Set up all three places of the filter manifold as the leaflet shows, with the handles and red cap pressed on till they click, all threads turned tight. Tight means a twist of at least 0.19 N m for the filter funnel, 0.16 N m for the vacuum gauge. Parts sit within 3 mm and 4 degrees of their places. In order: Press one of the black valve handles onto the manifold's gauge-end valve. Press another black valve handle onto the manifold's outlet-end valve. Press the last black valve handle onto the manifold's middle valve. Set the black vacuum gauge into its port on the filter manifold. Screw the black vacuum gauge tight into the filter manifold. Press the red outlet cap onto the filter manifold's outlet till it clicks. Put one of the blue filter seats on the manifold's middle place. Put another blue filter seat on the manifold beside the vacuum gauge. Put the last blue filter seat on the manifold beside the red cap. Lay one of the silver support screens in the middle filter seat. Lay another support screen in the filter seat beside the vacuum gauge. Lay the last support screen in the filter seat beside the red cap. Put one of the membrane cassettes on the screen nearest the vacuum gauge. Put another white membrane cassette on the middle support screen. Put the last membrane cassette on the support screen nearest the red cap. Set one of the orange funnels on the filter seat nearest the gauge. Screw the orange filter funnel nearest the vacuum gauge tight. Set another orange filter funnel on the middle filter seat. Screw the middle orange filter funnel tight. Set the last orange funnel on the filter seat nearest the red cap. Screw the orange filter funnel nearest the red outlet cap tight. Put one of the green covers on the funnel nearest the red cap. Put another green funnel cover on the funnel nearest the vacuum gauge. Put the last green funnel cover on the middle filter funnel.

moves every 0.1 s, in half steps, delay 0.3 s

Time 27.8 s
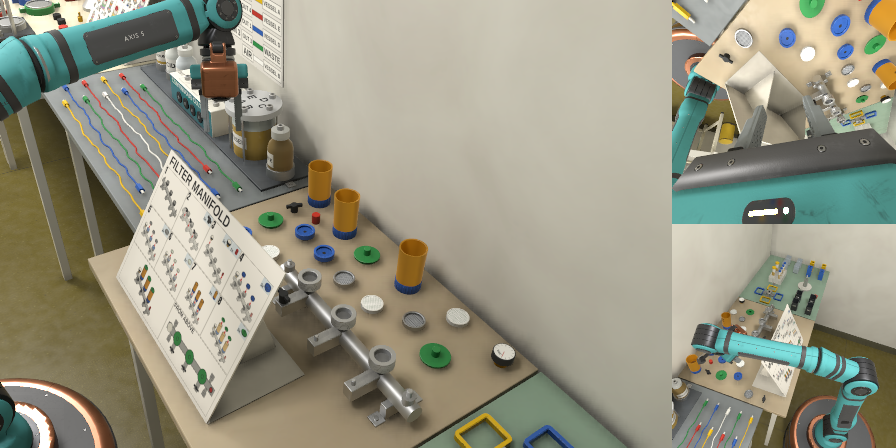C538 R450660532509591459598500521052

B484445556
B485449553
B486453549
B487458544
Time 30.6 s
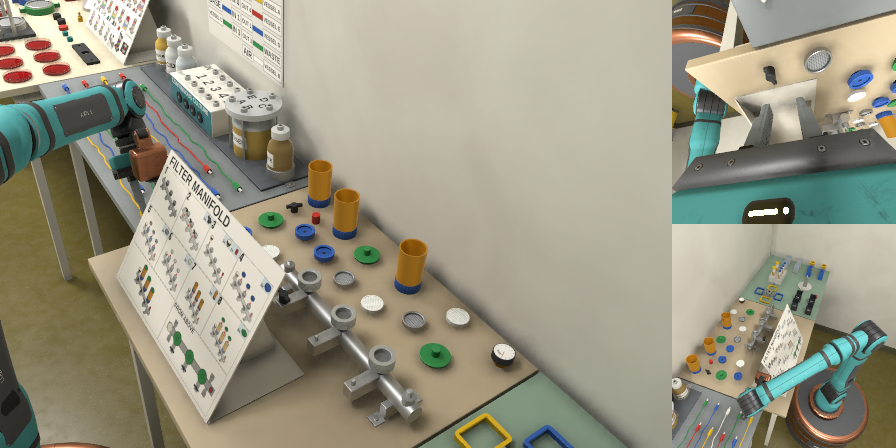C538 R413708519530585456583499556034

R498512496
R499502497500500500500
hold
hold
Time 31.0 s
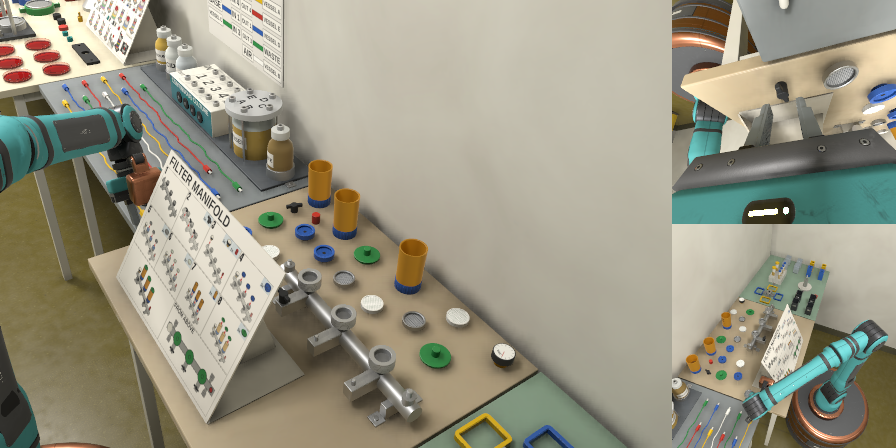C538 R412716516529585456583500555034

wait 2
R502510497500504500500
R503522495500508500500
R503532495500508500500
R502532497
R501524498500502500500
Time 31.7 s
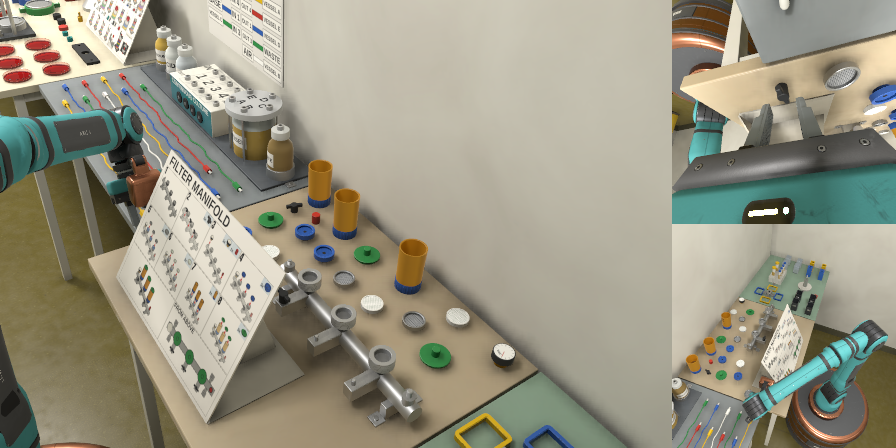C538 R412717516529585456584500555034

R499514497
R499506497
hold
hold
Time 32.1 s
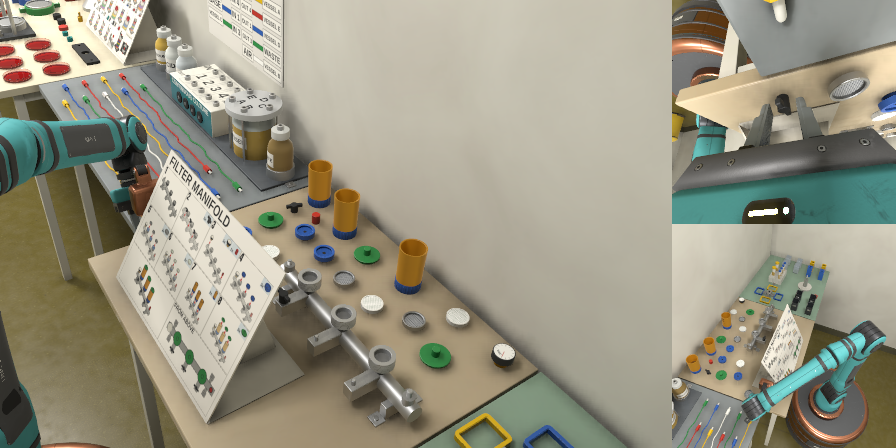C538 R413722516528585455585500552034

R500498500500500500476
hold
hold
hold
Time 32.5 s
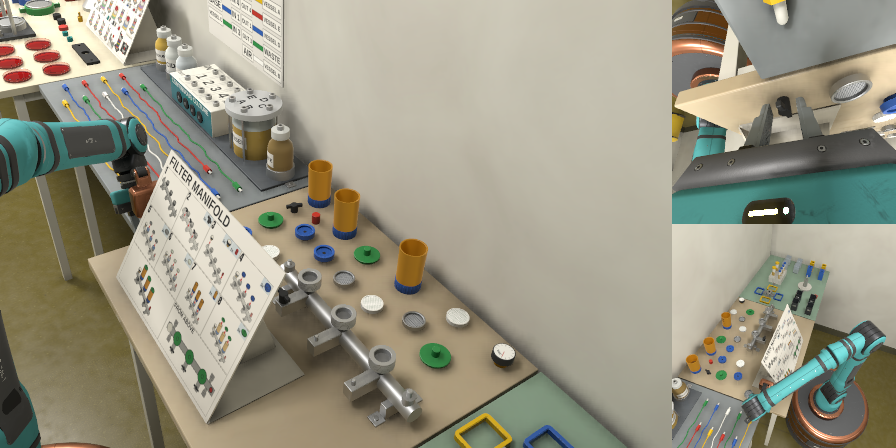C538 R412723516528585455585500552030

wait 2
R500484500
R504468505
R514440523500498500500
R527416540500496500500
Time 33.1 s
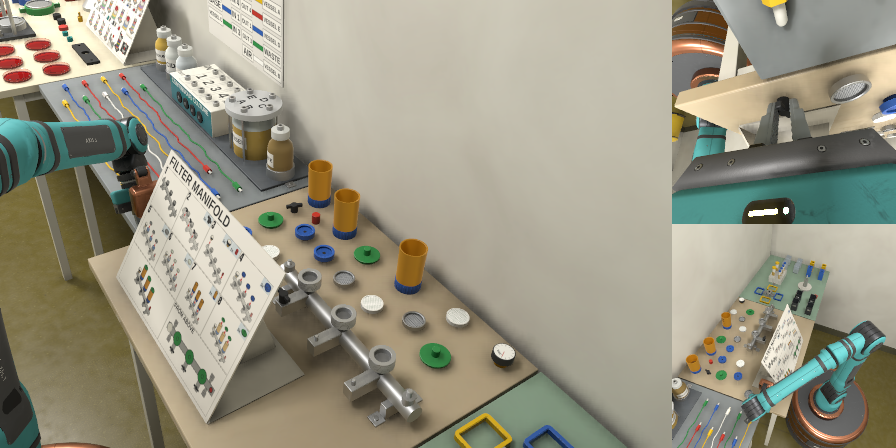C538 R413723516528585455585500552017

R545392560500492500500
R561376569500486500500
R575370572500480500500
R587370568500470500500
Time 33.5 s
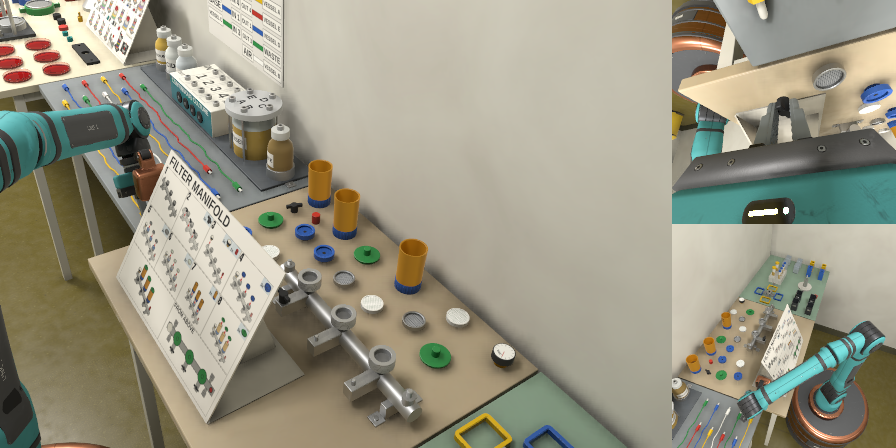C538 R415713520528585455585500553017

R600374556501458498500
R614378543501444498500
R626392521501428499500
R636410497500412497500
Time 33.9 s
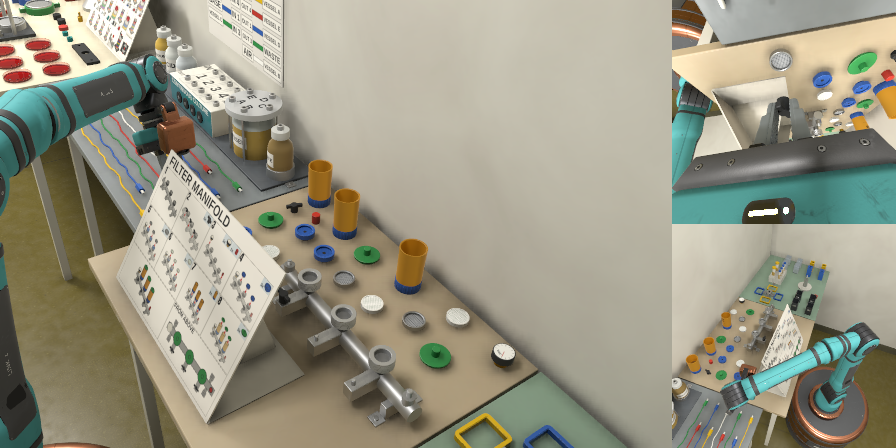C538 R428692533533585459577501564017

R641432469500400497500
R642448450502392496500
R631466435503394497500
R615478427503400497500
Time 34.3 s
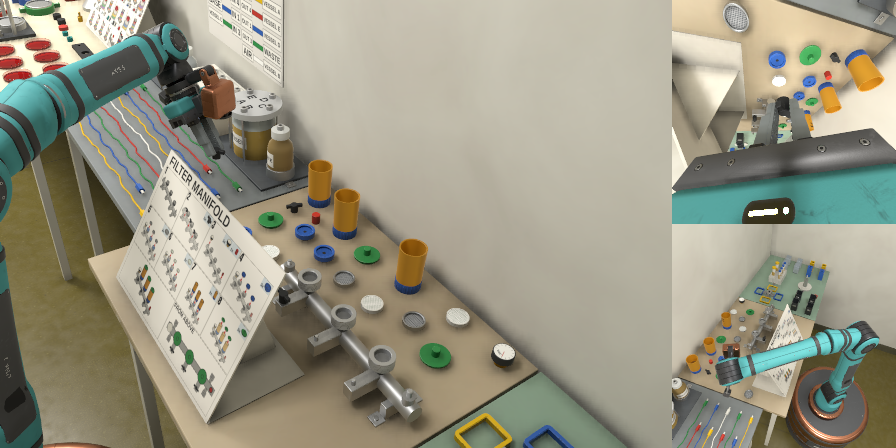C538 R452673535548586480537501593017

R601486425502408496500
R590492423502414496500
R585496420500420498500
R579498420501426498500
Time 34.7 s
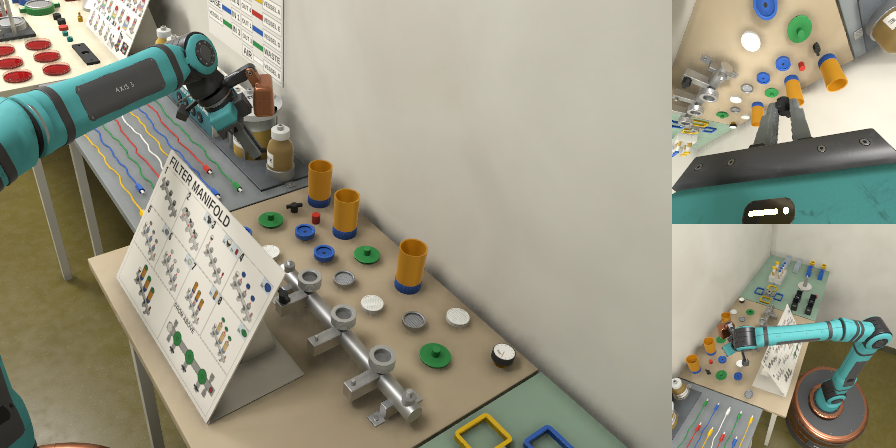C538 R471669526551586508485500599017

R575500414501428498500
R571498410501428498500
R570498402501428498500
R568500393501428499500
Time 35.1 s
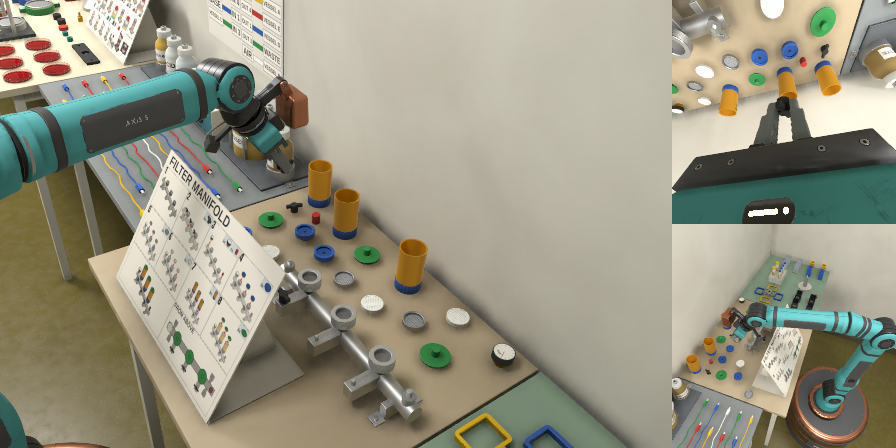C538 R487669511541585532438500578017

R568500384502426499500
R566500372500426500500
R566502358500424500500
R561508346500426500500
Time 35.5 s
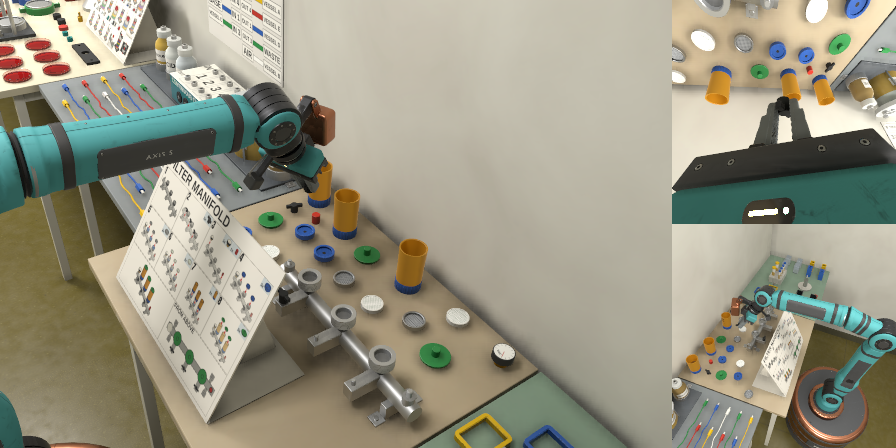C538 R498670496526585546414500551017

R552512337500430500500
R540518334498438500500
R530526332498444500500
R517536333498452500500
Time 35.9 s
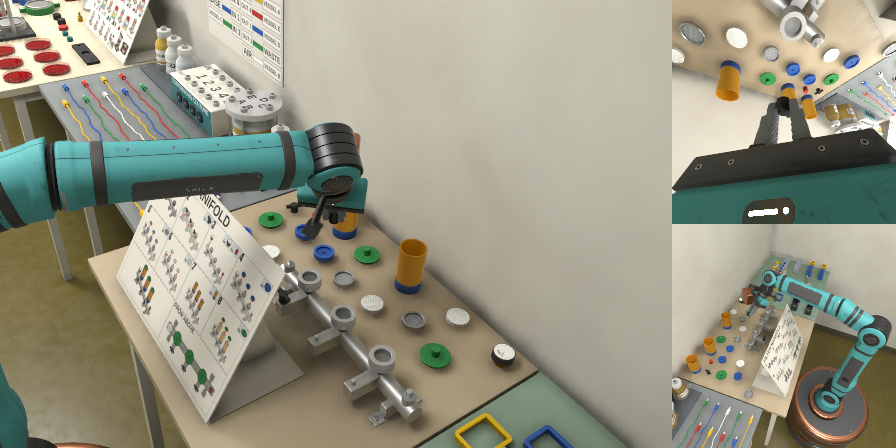C538 R510671469502584554400500505017

R508550334498460500500
R500564341498470502500
R498584353498478501500
R499602375498484501500
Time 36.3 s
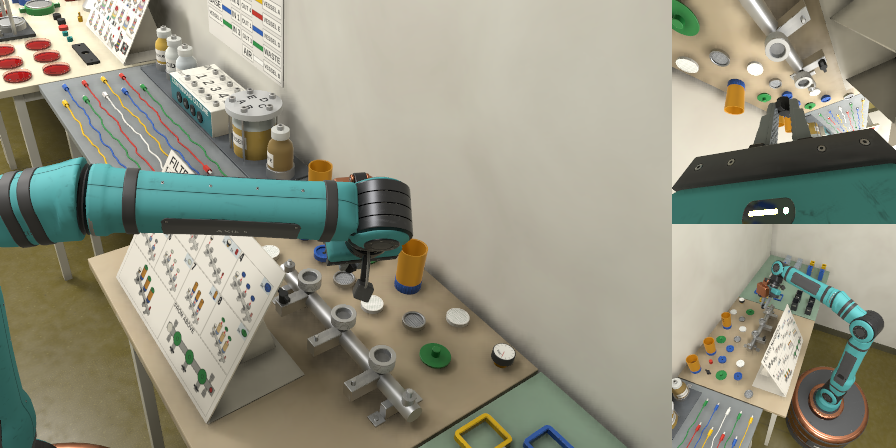C538 R515677441488584552403501476017

R505610407
R510602442496494501500
R511580470
R509548488
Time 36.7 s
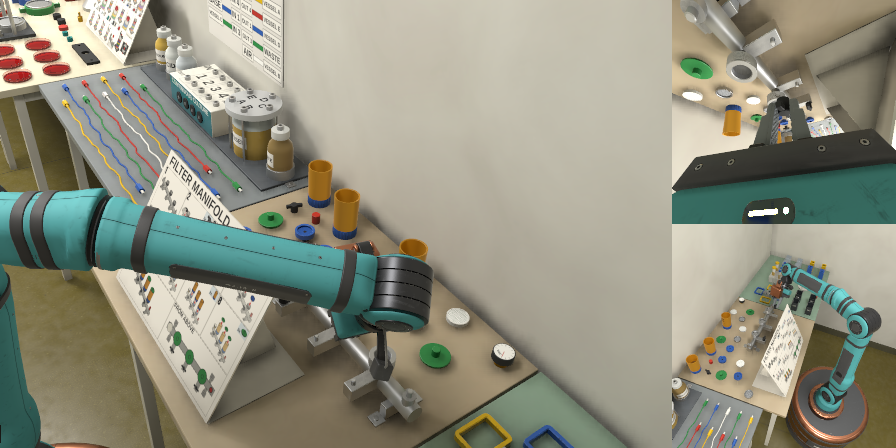C538 R515690420482584551406501466017

hold
hold
R498500499
hold
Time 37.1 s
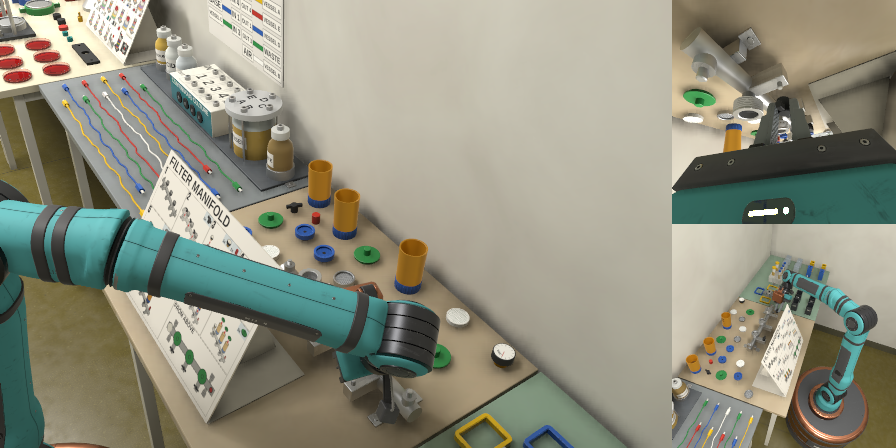C538 R517703415481585549407500464017

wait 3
R498504499
R497510501
R497516501
R497518501
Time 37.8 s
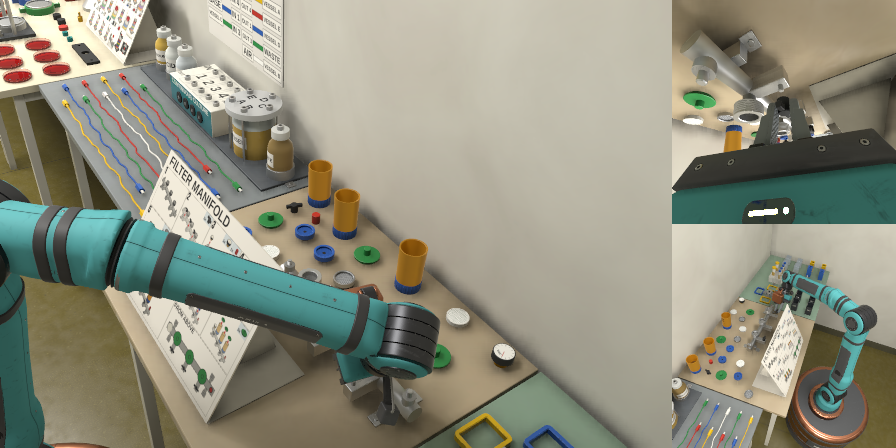C538 R517703415481585549407500464017

R498518499
R498518499
R499520497
R498526499
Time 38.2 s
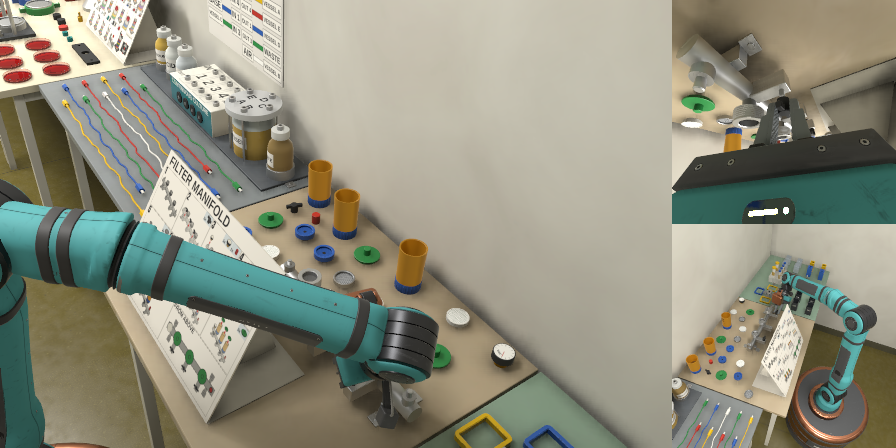C538 R517706416481585549407500464017

R497532497
R496532499
R497532497
hold
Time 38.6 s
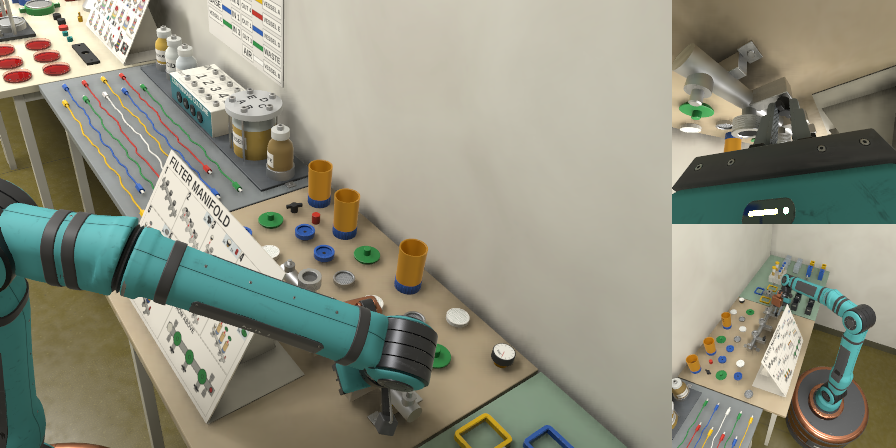C538 R517710416481585549407500464017

R496522499
hold
hold
R496510499
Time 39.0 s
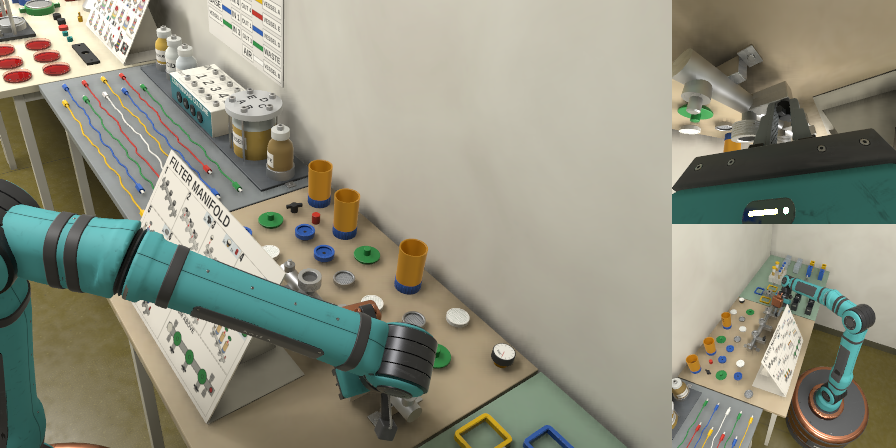C538 R517712416481584550407500464017

R496504499
R496500499
R496500499498500499513
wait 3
R498496499
R498486499
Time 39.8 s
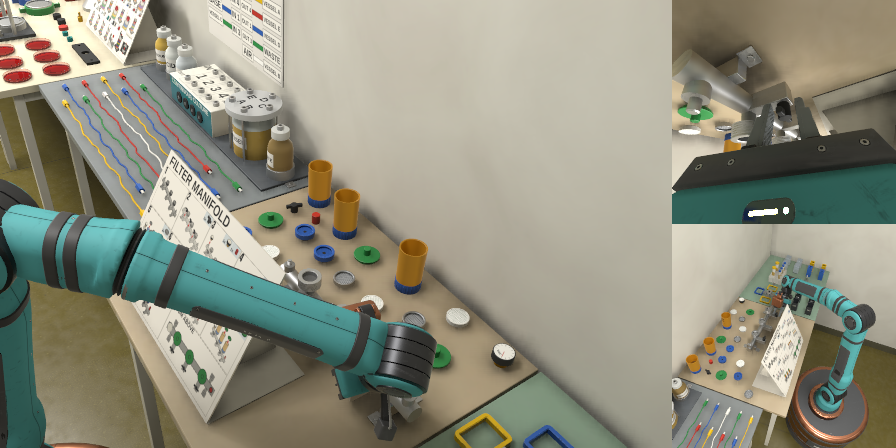C538 R517712415481584550407500464030

R495470502498498499500
R481448516496488499500
R465432540494476498500
R450430577490458494500
R441438611484444491500
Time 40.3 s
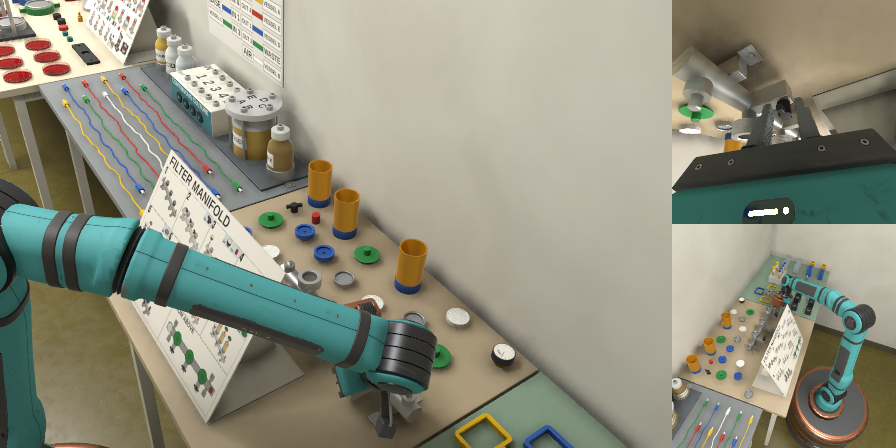C538 R517710416481585549407500464030

R443458637481438485500
R451476652480440482500
R461494658482444481500
R468504662483450481504
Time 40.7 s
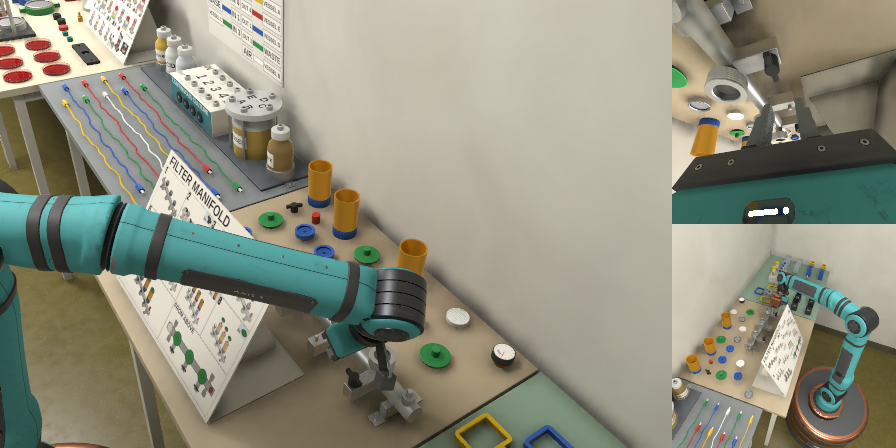C538 R510700427474588540416500446030

R470510664484456479500
R470512664487460480500
R471512664491462480500
R469512664493464481500
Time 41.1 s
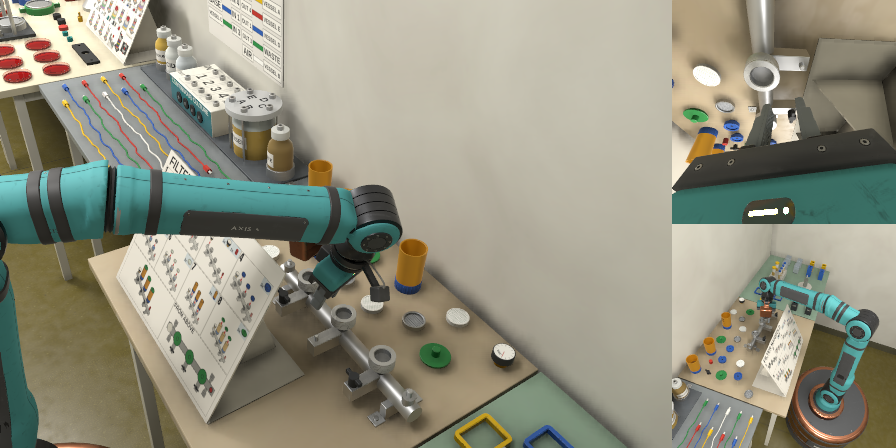C538 R503698453474595520439500421034

R467512663494464480500
R466512664496464482500
R466516663498462484500
R469520664499460485500
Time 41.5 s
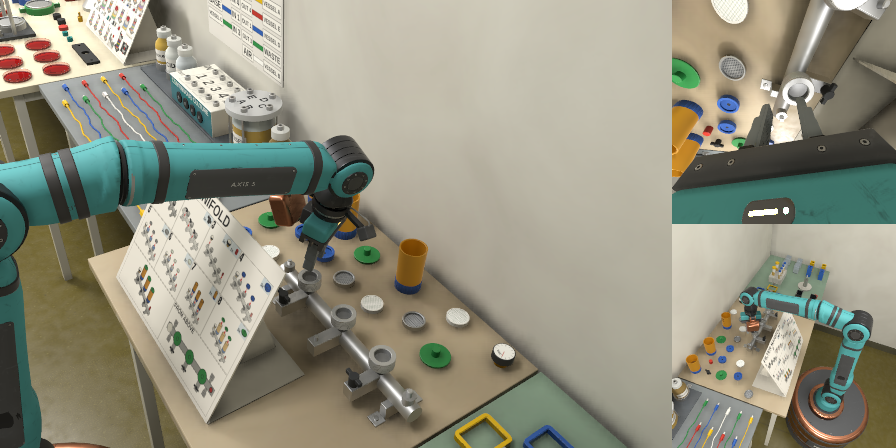C538 R498700481482598507459499409034

R470522663500458485500
R472526665500454488500
R473532663501452490500
R476538660501450492500
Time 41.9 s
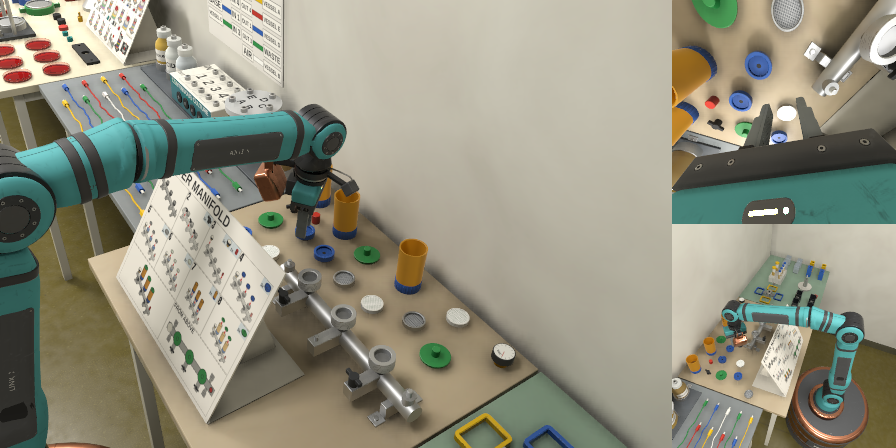C538 R493703509491600501480499402034

R483546640502454494500
R488550617502462496500
R494548582502474498500
R498538551502484498500
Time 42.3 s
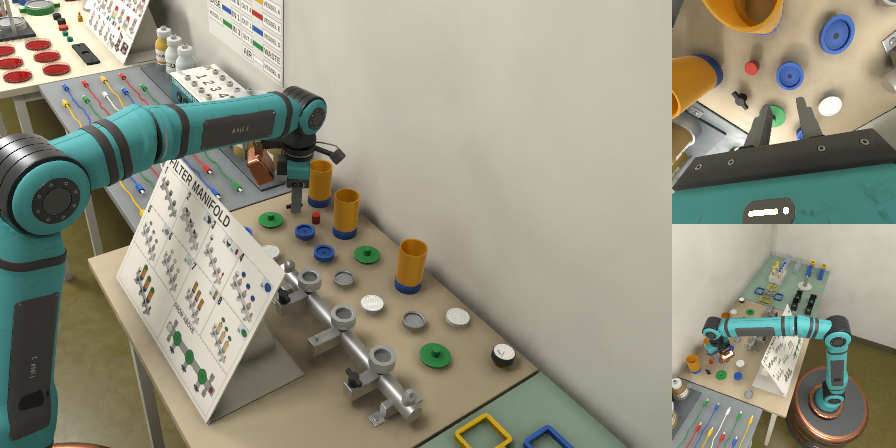C538 R488709540499600499512499401034

R500522523
hold
R498500499502500501500
hold
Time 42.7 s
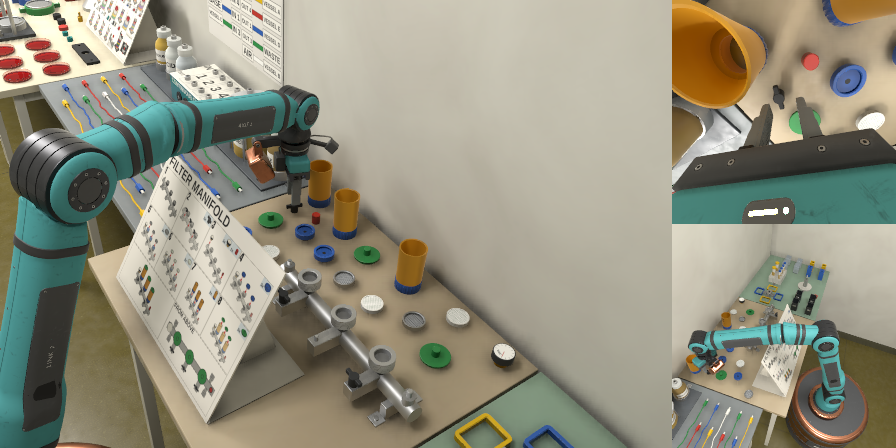C538 R487716553500600499526499404034

hold
R498498499
hold
hold
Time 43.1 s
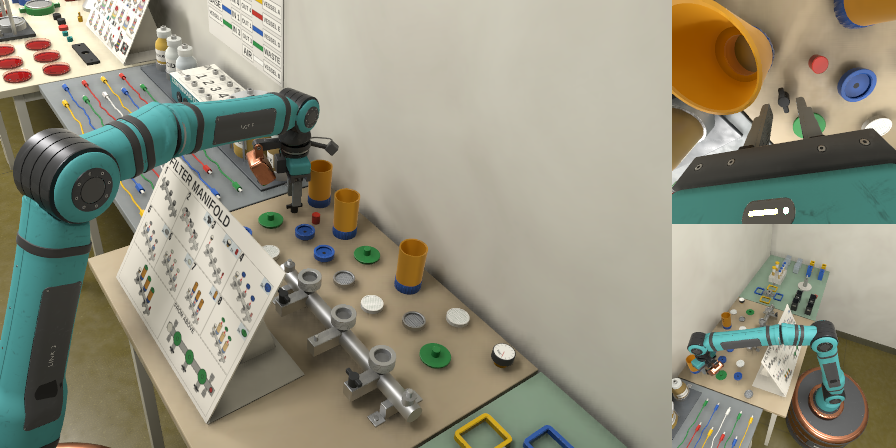C538 R488718554500600500527500404034

hold
hold
R496496499
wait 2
R498506499
R499516498500498500500
R499524498
R499524498
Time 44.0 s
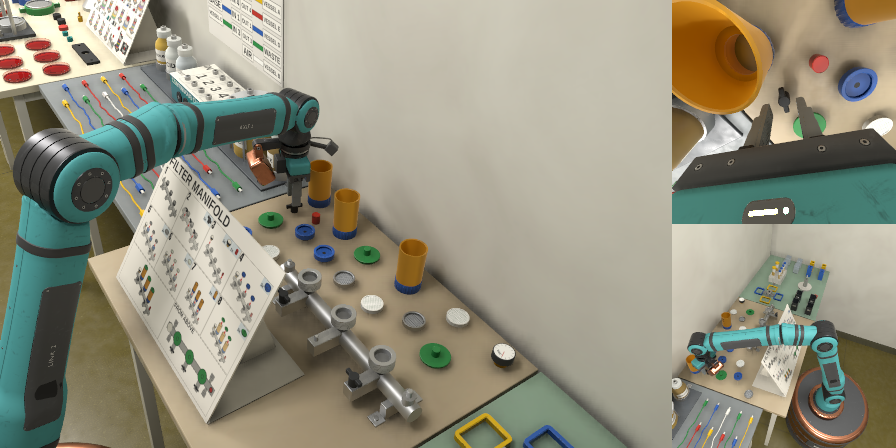C538 R487718555500600500527500404034

R498518499500498500500
R498510499
R498504499
hold
